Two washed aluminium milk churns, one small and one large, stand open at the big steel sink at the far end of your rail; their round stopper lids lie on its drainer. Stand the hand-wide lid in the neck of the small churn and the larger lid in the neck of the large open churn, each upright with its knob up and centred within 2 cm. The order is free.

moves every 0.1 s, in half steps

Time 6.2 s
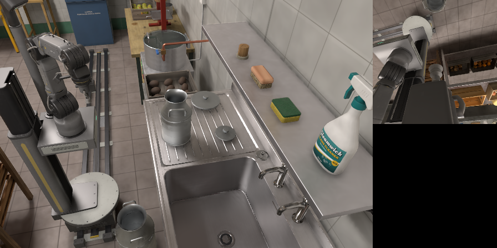C542 R406665466500600500522500402040e345637526

hold
R506506508500496500500
R514514522499492498500
R526524539499486498500
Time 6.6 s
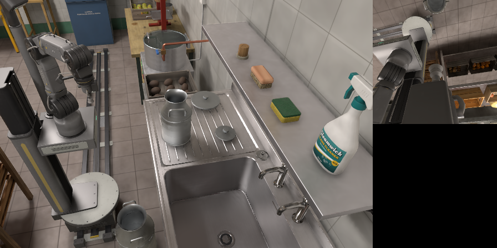C542 R408667470501600500526499403040e345637527

R534530553497482499500
R542538565497478497500
R548544573498472496500
R549546577498470496500
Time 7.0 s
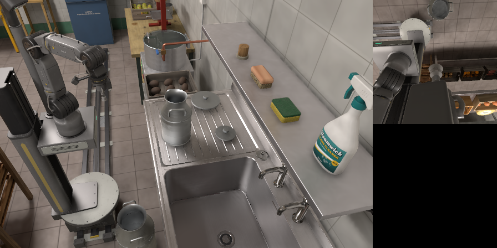C542 R417676485503600498544497410040e342637530

R549548577498472496500
R549546577498472496500
R551546576500472496500
R551548576500474496500
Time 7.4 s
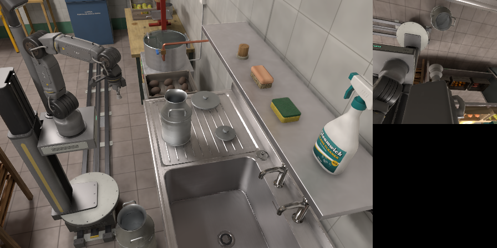C542 R428687502506600498562495422040e342637530

R549548577500474496500
R549546577500476496500
R549546577500476496500
R551546576500476496500
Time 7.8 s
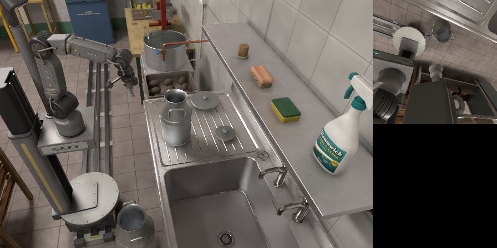C542 R439697519509600499576493435040e348637529

R549546577500478496500
R549546577500480496500
R550546578500482496500
R551548576500482496500
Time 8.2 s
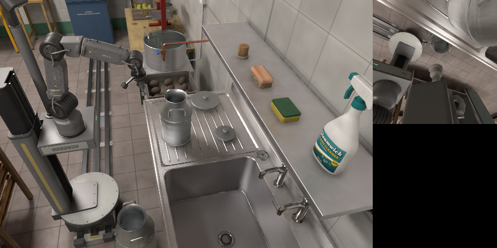C542 R451708537512599501584490447040e358638528

R553548575502484495500
R555546574502484495500
R554546572502486495500
R558548571501488493500
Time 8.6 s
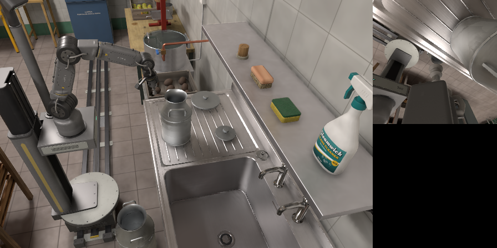C542 R462718554515599503590488457040e373642528

R561548569501490493500
R564546566501492493500
R565546563503492492500
R570546559503494492500
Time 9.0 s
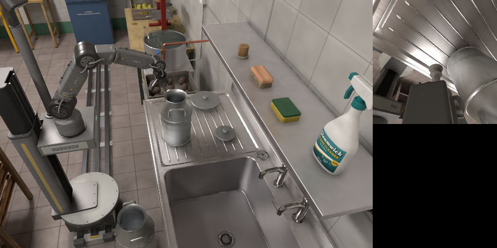C542 R477729569519598506592484463040e389651532

R573546555503496492500
R577546549503496492500
R579544546504498489500
R583544544504500489500
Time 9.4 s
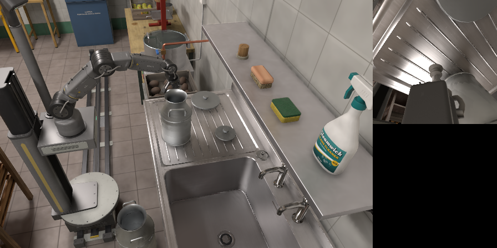C542 R494739580525596509591479465040e405664539

R584544542504500489500
R582544538505500487500
R582544538506500484500
R578540533506500484500
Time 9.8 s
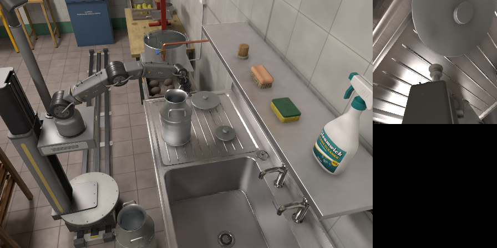C542 R512749589534593512589473464040e416684546

R569536526506500484500
R552528519506500484500
R540520511504500485500
R525512507502500490500
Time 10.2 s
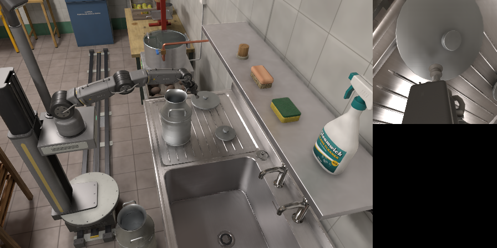C542 R523755593543589516586465463040e421700551

hold
R502500499
hold
hold
R499508498
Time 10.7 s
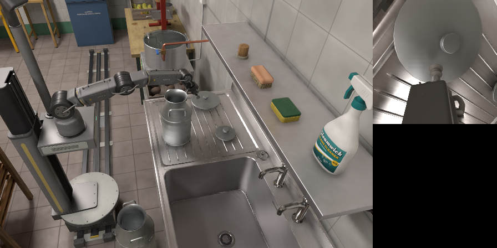C542 R523755594544588516586464463040e421702552

R497520497498500505500
R494526496
R497522499499500503500
R499516498
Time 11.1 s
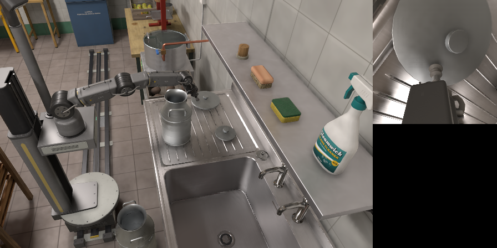C542 R522760593541590515587466463040e422704552

R498518501
R488512499
R473508494
R457506491
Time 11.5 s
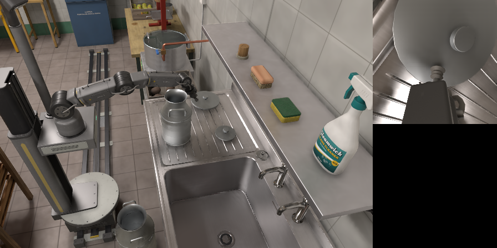C542 R520762592542590515586466463040e421699551

R438504488e477412469
R425506485501498502500e471412469
R418506482501496502500e462416479
R413506482e458422484
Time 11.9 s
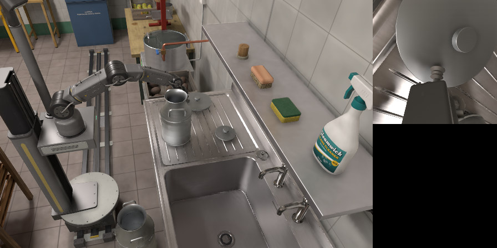C542 R505762589541590516587466464040e415680545

R413504482498498501500
R423504484
R433506488501498502500
R448502490499498503500
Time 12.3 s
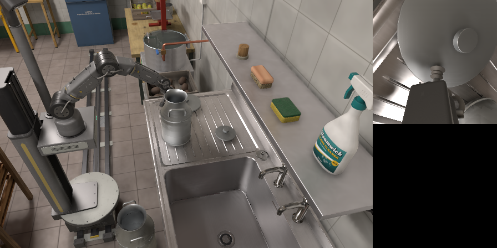C542 R488762586541590516587466465040e406667543

R466496493498498505500
R481484497496498511500
R489470496494500516500
R497458499493500518500
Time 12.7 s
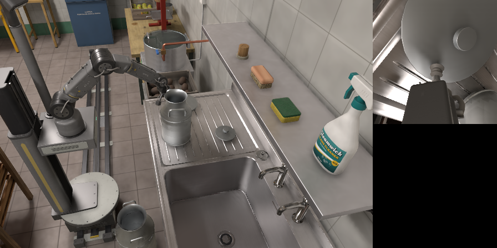C542 R483758584534593514590472467040e403664541

R505458502492500521500
R522468506492502526500
R541480508490502526500
R551492512490500526500
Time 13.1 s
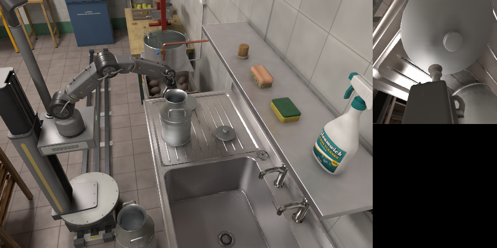C542 R488751585517598507594486468040e409670542

R550496513489500525500
R542498510491502519500
R532498508495502513500
R519498504497500508500
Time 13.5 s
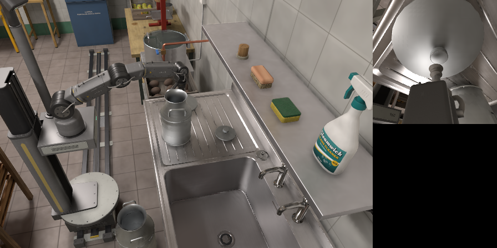C542 R497750588501600500595499468040e418690550

hold
hold
hold
R502500499500500500460
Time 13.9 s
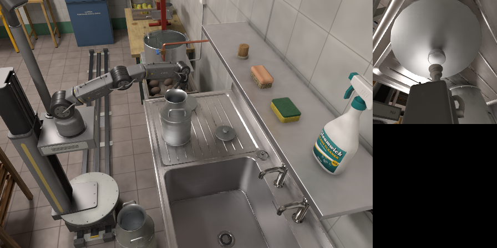C542 R498750588500600500595500468040e419693551

R503510503
R506520504
R506522504
R503516503
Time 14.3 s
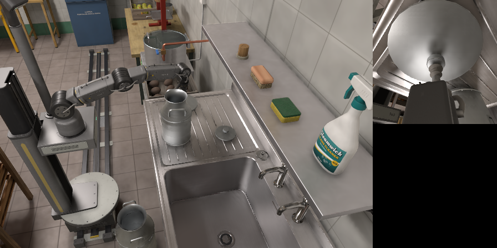C542 R499754589500600500595500468000e420697552

R501514502
R500512500
R500506500
hold
hold
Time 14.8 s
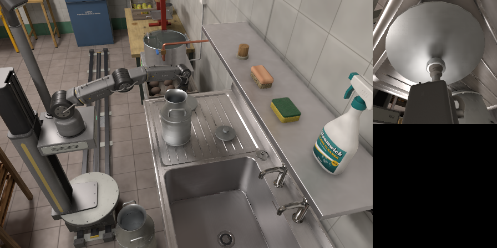C542 R499755589500600500595500468000e420698553

R497486499
R491466495
R474446485
R452438475
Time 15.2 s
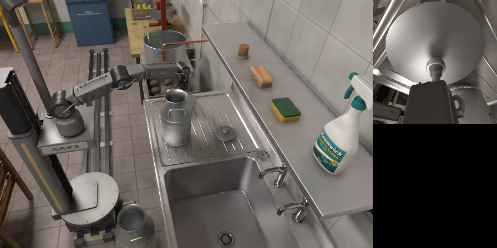C542 R497750587500600500595500468000e418690550

R430442465500502500500
R416450458
R410456455501502502500
R408458455501504502500
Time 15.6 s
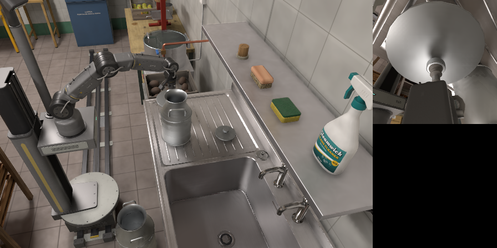C542 R479739578500600500594500467000e405665540

R411458456
R411458456500502500500
R411458456500502500500
R411458456498504501500
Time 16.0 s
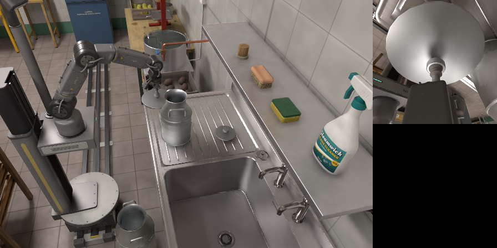C542 R459730568501600500593499464000e386649533

R411460456499504503500
R412462454501504502500
R411470448500506500500
R413482442500510500500
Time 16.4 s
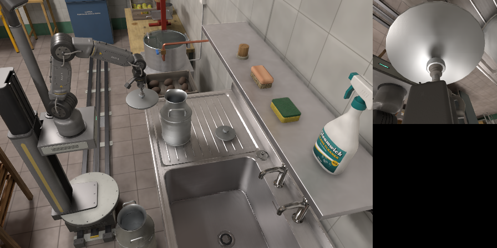C542 R439723557501600500592500461000e363639530

R419500435501514502500
R428516431499516503500
R443538427498520501500
R459556426500522500500
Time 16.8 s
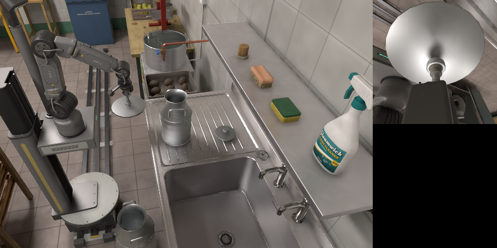C542 R423728542500600500586500449000e347637531

R474568431500524500500
R485576437500524500500
R495582439500522500500
R500586441498522501500
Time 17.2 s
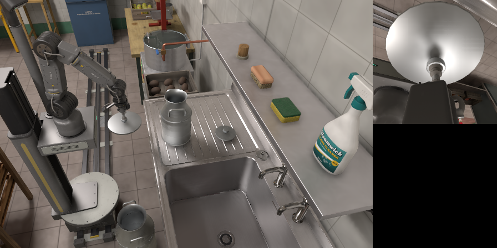C542 R419745527500600500576500435000e354638528

R504586444498522501500
R504586444500520500500
R505588441500520500500
R505586443500520500500
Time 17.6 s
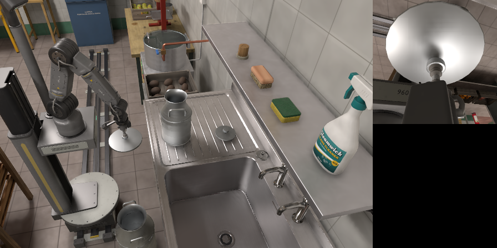C542 R420766514500600500564500423000e373643520

R504586444500520500500
R504588444500520500500
R505588443500518500500
R505588443500518500500
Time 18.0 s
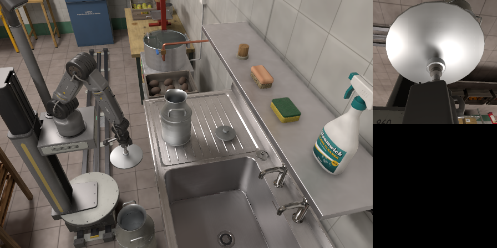C542 R421786502500600500552500414000e391654510

R505586441500518500500
R505586443500518500500
R505588443500516500500
R504588444500516500500
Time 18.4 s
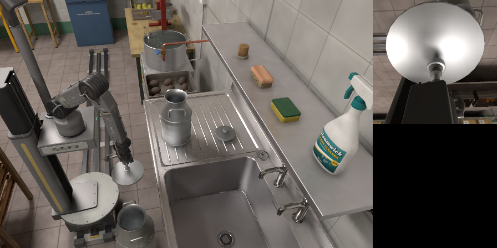C542 R422806489500600500540501408000e403671497

R504586444500516500500
R504586444500514500500
R503586442497514499500
R504586444497514499500
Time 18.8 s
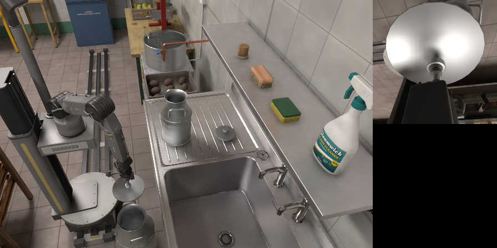C542 R423826476500600500528500404000e408691485

R502586446500512500500
R503588448500512500500
R503590453500510500500
R504590459500508500500
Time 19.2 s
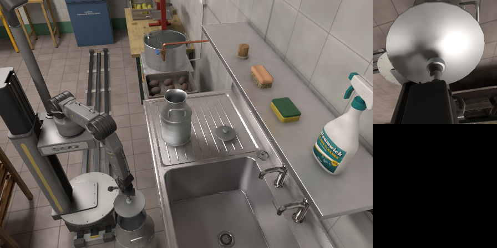C542 R423847464500600500520500402000e408712476

R503582472500506500500
R502570486499504498500
R501554493
R501538497
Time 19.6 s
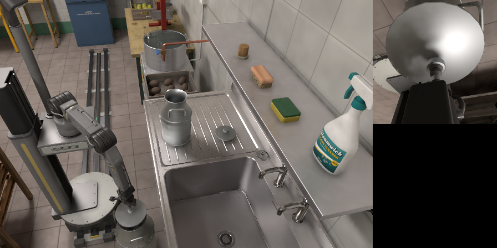C542 R424864460500600500516500401000e406730474

R500518500
hold
hold
hold
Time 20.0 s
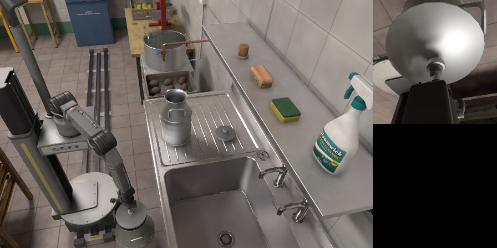C542 R424866460500600500516500401000e406732474

R500508500
R498518501
R498520501
R500518500
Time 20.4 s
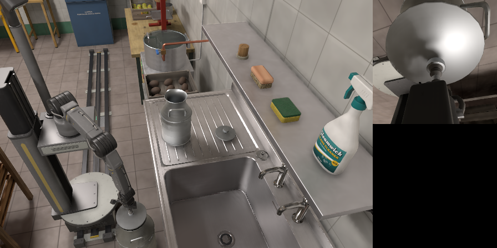C542 R423870460500600500516500401000e405736474

R500518500
R500516500
R500512500
R502508499
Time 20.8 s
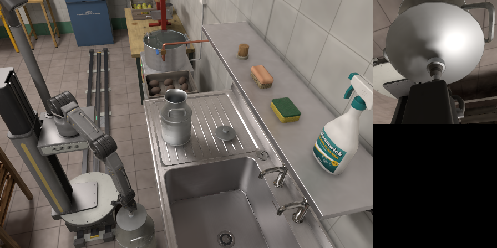C542 R423874460500600500516500401000e404741475

R500508500
R498508501
hold
hold
R500506500500500500530
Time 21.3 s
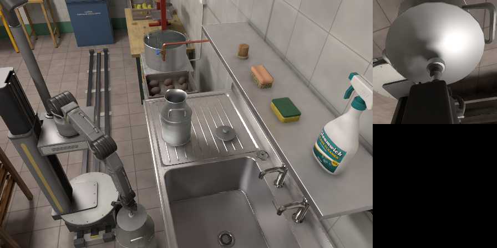C542 R424875460500600500516500401000e404742475

hold
hold
hold
hold
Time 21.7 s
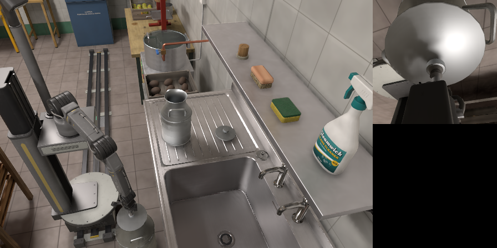C542 R424876460500600500516500401040e404743475

hold
R498490501
R498472501
R503450501503502501500
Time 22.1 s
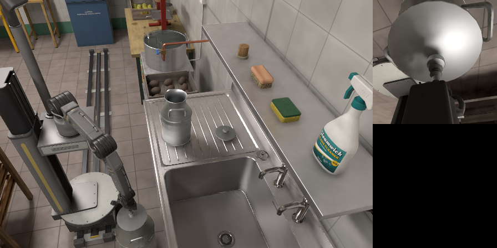C542 R423871460500600500516500401040e405739475

R507430501504504500500
R510416502508506499500
R511404506514506498500
R515398509519508498500
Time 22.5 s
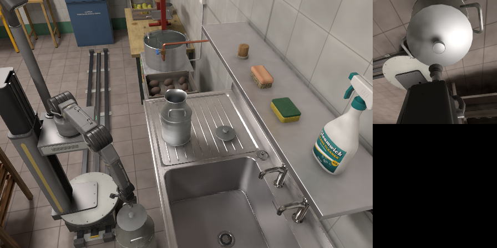C542 R426852461501600508512508401040e403721470

R518398507519510498500
R519398509519512498500
R519398509522512499500
R519398509522512499500
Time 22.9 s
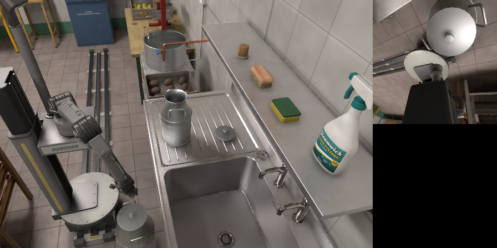C542 R430829463504597522503522403040e396703465

R519398509522510499500
R521398508522510501500
R521398508522512501500
R521398508522512501500
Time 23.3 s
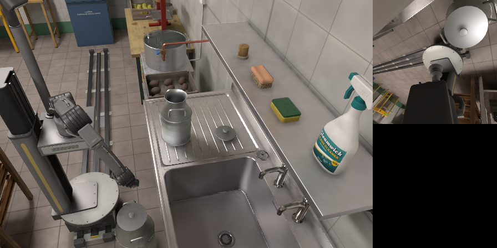C542 R435806465506593537494538408040e388688465

R520400511522510501500
R525400513522510501500
R530402513522510501500
R535404515523510503500
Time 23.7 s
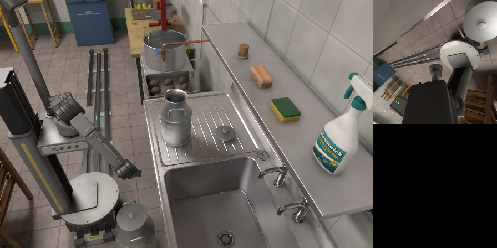C542 R441783468509585552487552416040e382678468

R540406517524510505500
R546410521526510504500
R554416524525510502500
R563424529523510503500
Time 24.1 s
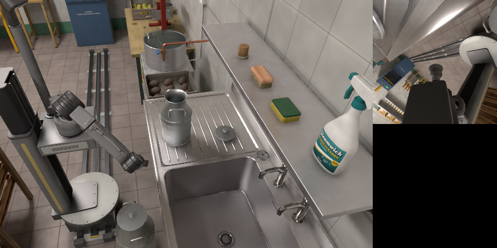C542 R452763473511575566479566428040e382674470

R571432532524510505500
R577442536524508505500
R582450538524508505500
R583458540526508504500e541546499
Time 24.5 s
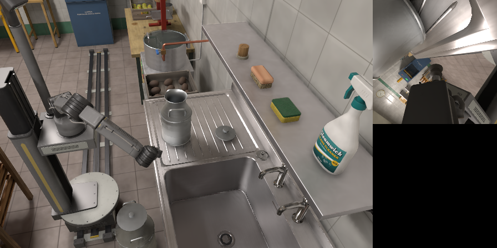C542 R469750481513562577472577443040e390679472

R581466540532506503500
R571476536536506502500
R557486534535506500500
R540498530536504497500
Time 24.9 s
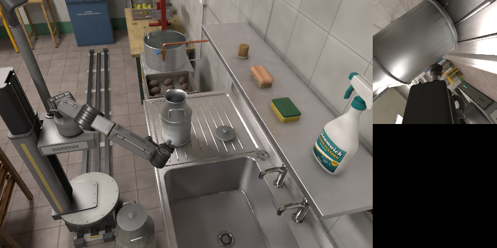C542 R483746490515540590469589466040e399692472

R524510524535502495500
R515514520532500494500
R507516516529500496500
R503516512524500496500
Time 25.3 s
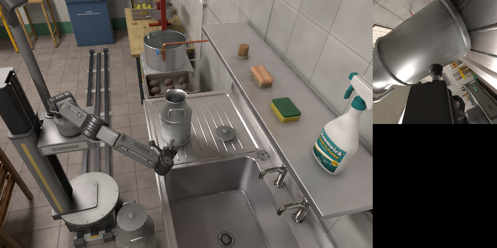C542 R486749494516517597471595488040e402705471

R501512508518502496500
R500508504510502498500
hold
hold
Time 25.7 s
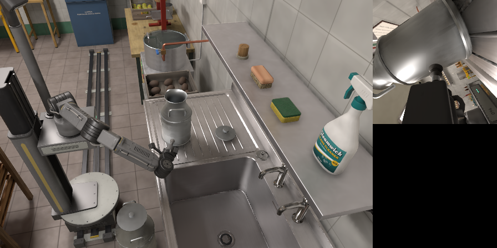C542 R486750495517510598473596494040e402709470

hold
R501500513500498500460
R504500524
R507500530500500500500
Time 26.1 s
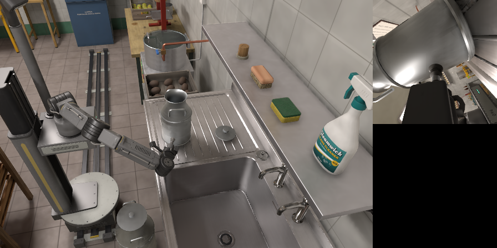C542 R487750498516510598473596494040e403708471

R506500528
R503500527
R504500524
R502500514
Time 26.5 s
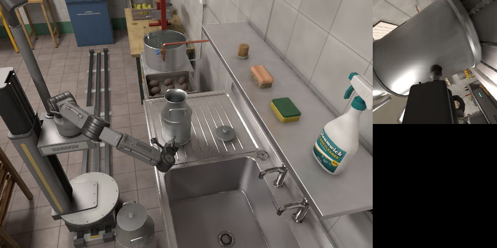C542 R488750504516510598473596495000e403707471

hold
hold
hold
R503498516
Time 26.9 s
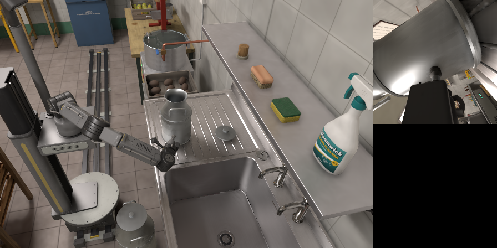C542 R488750504517510598473596495000e403707471

R507498536
R508498549
R510500552
R510500552
